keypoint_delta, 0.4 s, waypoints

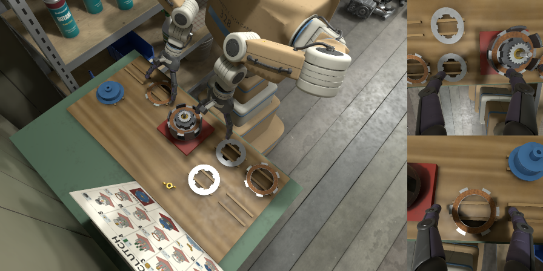R -150 907 654, -37 85 -39, -73 0 69, 126, tips 0 -75 146, 0 74 146. L 48 823 448, -14 98 -14, -72 -1 69, 120, tips 0 70 147, 0 -67 148. Base. Camera 970, 2 90 44, 100 -2 0

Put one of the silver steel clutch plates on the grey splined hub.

R500500500497500502504500496 L562581438515505522523502514t500502499i500496499
